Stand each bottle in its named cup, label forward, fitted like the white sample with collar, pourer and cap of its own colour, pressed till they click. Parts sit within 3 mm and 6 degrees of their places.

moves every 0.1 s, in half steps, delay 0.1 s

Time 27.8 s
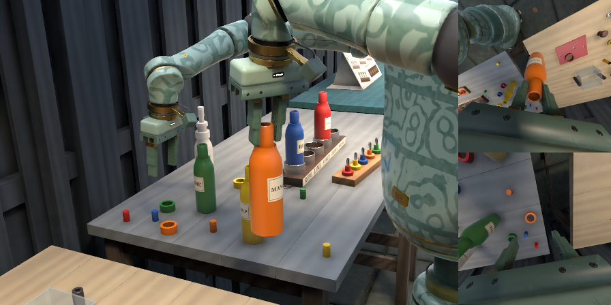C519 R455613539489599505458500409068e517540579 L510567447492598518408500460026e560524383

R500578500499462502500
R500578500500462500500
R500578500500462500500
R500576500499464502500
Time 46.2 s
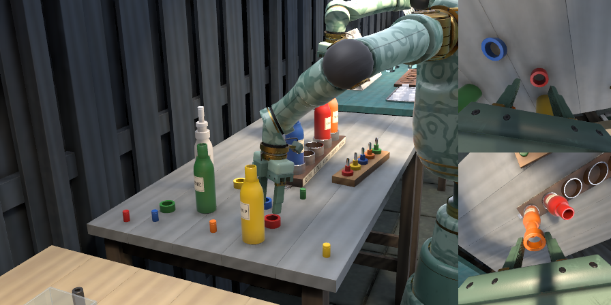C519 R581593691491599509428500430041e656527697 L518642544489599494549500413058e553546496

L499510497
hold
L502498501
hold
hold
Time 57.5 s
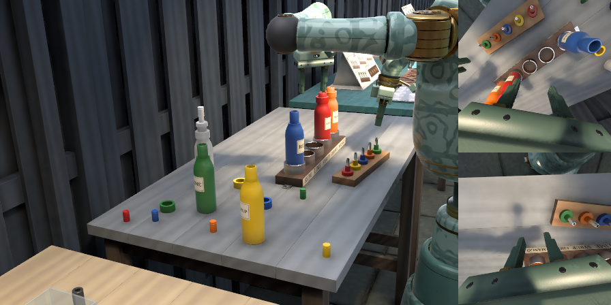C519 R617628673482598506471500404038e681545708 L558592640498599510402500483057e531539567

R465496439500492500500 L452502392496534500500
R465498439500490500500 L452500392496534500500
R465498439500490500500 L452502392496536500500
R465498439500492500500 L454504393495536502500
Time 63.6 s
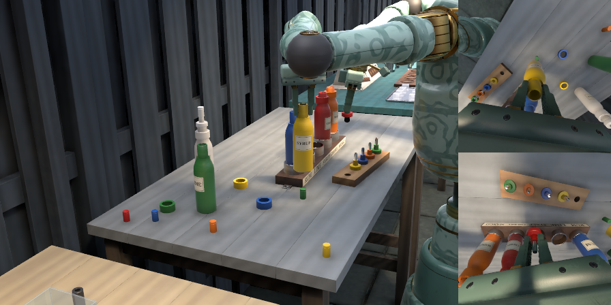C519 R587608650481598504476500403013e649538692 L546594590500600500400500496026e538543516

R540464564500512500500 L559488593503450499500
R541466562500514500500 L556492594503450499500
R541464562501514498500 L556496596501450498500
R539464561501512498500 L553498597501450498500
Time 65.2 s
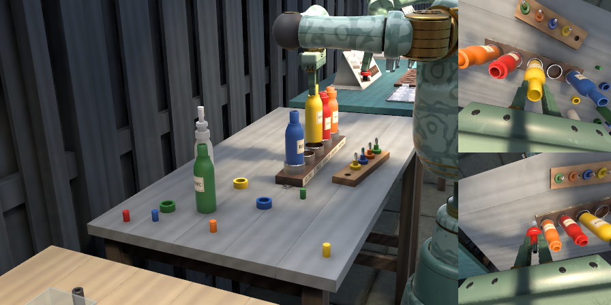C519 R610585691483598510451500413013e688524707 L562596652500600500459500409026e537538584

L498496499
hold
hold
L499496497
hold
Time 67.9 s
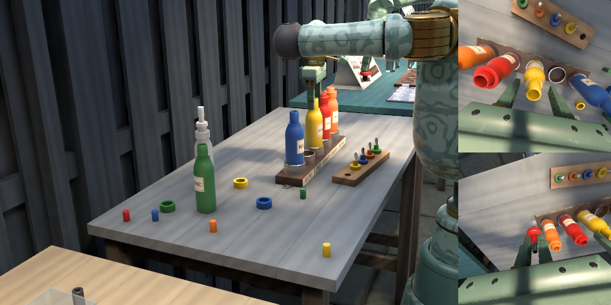C519 R610585690483598510451500413013e688524707 L562605652500600501458500409057e537545584

R480498490 L497442496
R473498487 L486442489500502500500
R466498483 L469454476498506499500
R457498479 L447476458498508499500
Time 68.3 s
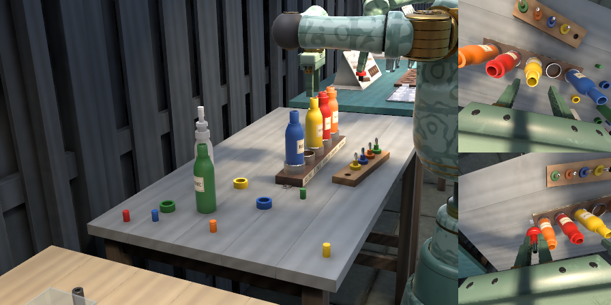C519 R605585689483598510451500413013e683524707 L560595651499600501458500409057e536538583

R450496475 L429498445500512500500
R446496474 L422522440500512500500
R444496473 L422542440500512500500
R443496475 L425554443499512502500
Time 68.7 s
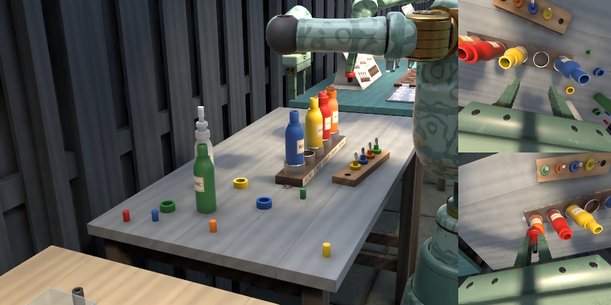C519 R595584684484598510451500413013e672523703 L545596640500600501450501413057e532539570

R443496475 L426558446499512502500
R443496475 L426558446499512502500
R444498473 L429558445500512500500
R448498475 L429560445500512500500
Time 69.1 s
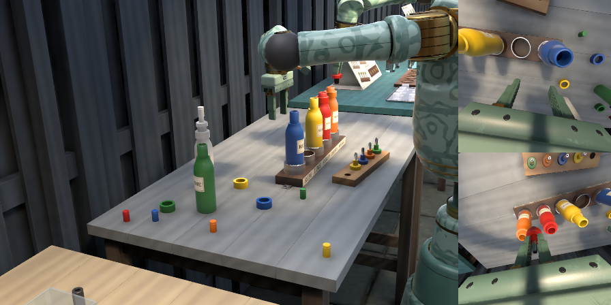C519 R582584678484598509451500413013e660523698 L530608628500600500442500418057e530547557

R453500477 L429562445501512503500
R461502483e464512478 L430564448501512503500
R471506486 L435568451500510500500
R482504491 L441574453500510500500
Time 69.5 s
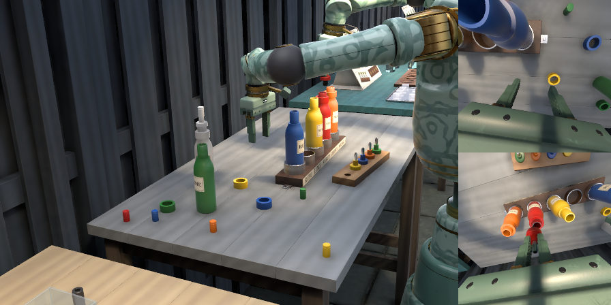C519 R573584674484598509451500413013e651524692 L515622617500600500435500424057e530553548

R491504496 L443578457501510503500
R496502498 L451576463501508503500
L461570470501506503500
L477554484
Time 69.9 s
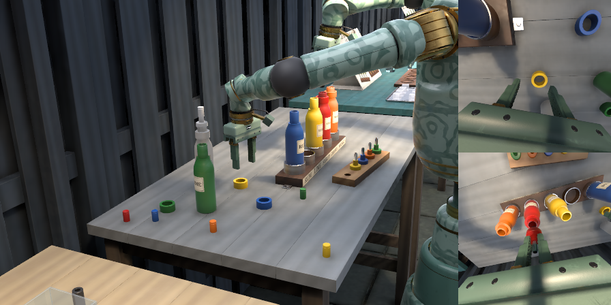C519 R571585673483598510451500413013e649526690 L504638608500600500431500428057e532560545

L489534495
L498516499500500500500
hold
R501498498
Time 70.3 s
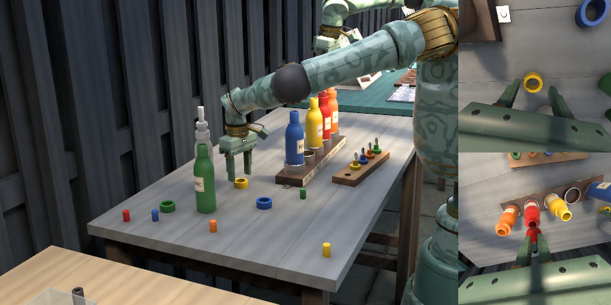C519 R571585673483598510451500413013e648526690 L501645606500600500430500429057e533564546

hold
hold
hold
L501498503
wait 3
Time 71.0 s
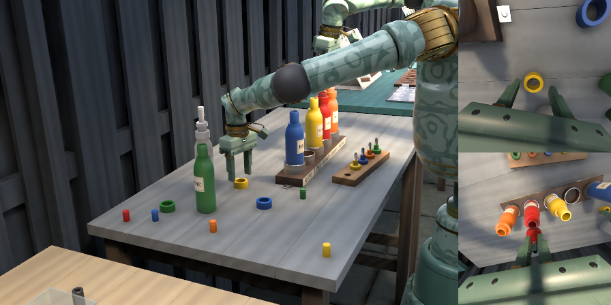C519 R571585673483598510451500413013e648526690 L501644606500600500430500429057e533564546

R504508502 L504508502500500500510
R505516504 L504516502
R505522504 L504522502
R502520501 L502524501
R501520498 L503520499
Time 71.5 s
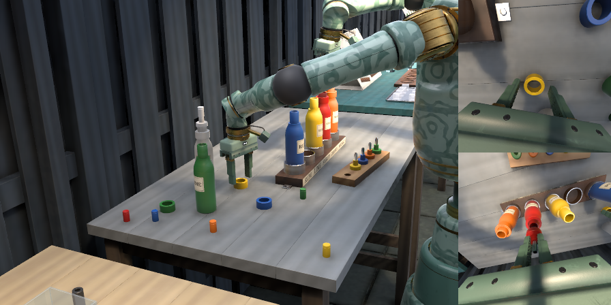C519 R571588674483598510451500413013e649527691 L502647607500600500430500429057e533565548

R501522498 L501514498
R501522498 L500506500
R500520500
R502520501
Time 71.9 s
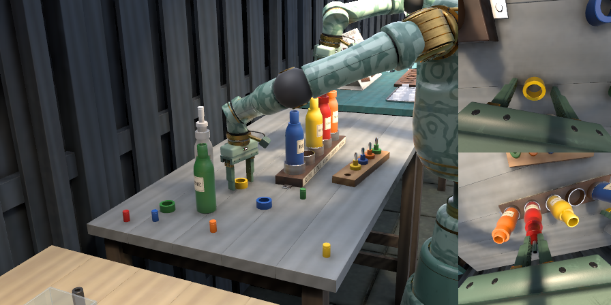C519 R571593674483598510451500413013e648530691 L502651607500600500430500429067e534567548

R503520499
R503522499
R500520500
R500510500
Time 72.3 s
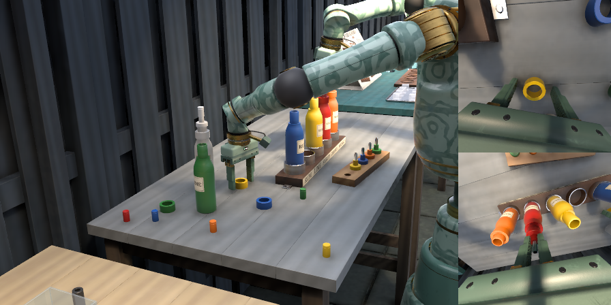C519 R572594673482598510451500413014e648531691 L502651606500600500430500429067e534567549

R502502501
R502500501
hold
L502498501
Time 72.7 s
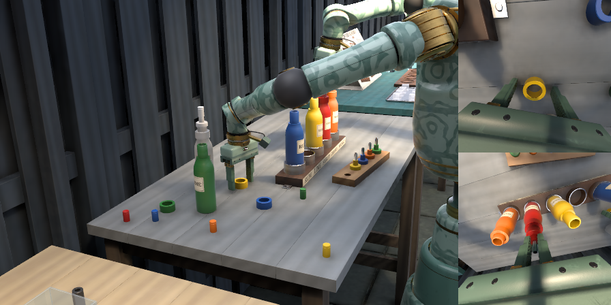C519 R571594674483598510451500413013e649531691 L502651607500600500430500429067e534567548

hold
R501500498498500499525 L502500501500500500460
L500500500500500500460
L501498498500500500460
L501498498
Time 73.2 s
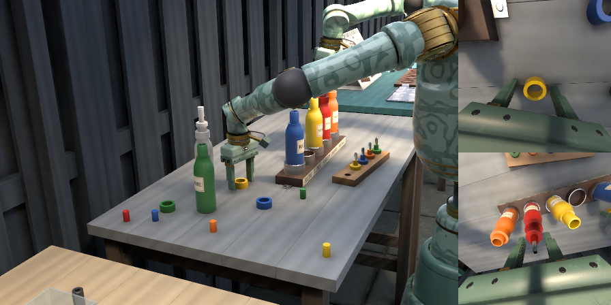C519 R571594674483598509451499413038e649531691 L502651607500600500430500429067e534567549

hold
L500500500500500500460
L502498501500500500490
R502492501 L502490501500500500490
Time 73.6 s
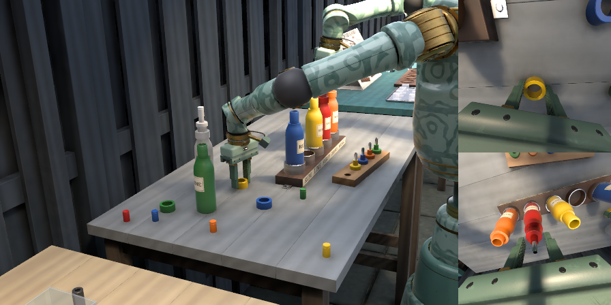C519 R572594673483598509451500413038e648531691 L502651607500600500430500429040e534567549

R502482501 L502478501500500500490
R500464500 L505456503
R502448501 L512438508500502500500
R511440501 L531424519500504500500
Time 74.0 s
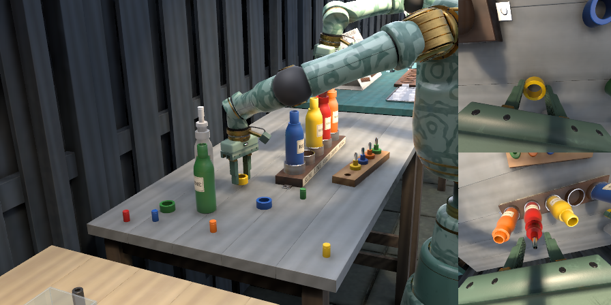C519 R571591674483598509451499413038e649529691 L502646607500600500430500429040e533565547

R522446504 L547418532500506500500
R543468508500496500500 L556416541500508500500
R562496510500494500500 L560418545498508499500
R568530511501494498500e556520541 L566424548499508497500
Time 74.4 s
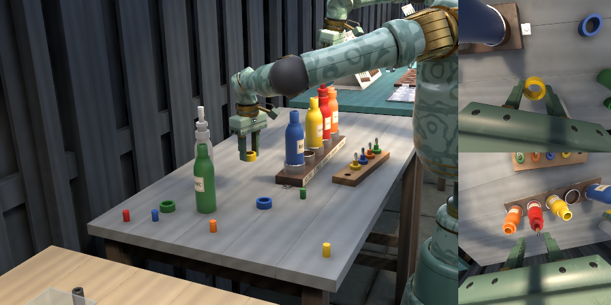C519 R576580674483598509452499412038e654522693 L510630613499600501427500432040e532558545

R566556510501496498500e550534538 L571430550499508497500
R562572510500496500500 L573434551498508499500
R560574509500496500500 L574434554500510500500
R561580507498494499500 L574438554501510498500
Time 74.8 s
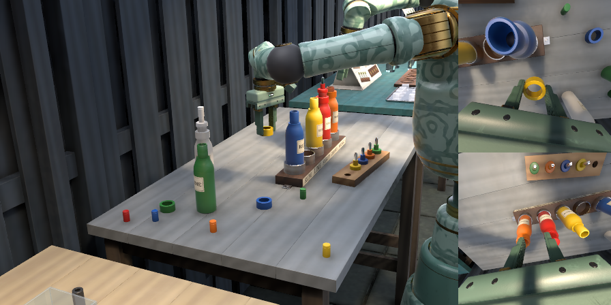C519 R589590677482598509455500411038e664527701 L524614624500600500423500436040e530552552

R560578509 L572436553501508498500
R560578509500496500500 L572436553498508499500
R558578508500496500500 L575436552498510499500
R558578508500494500500 L577442556500510500500
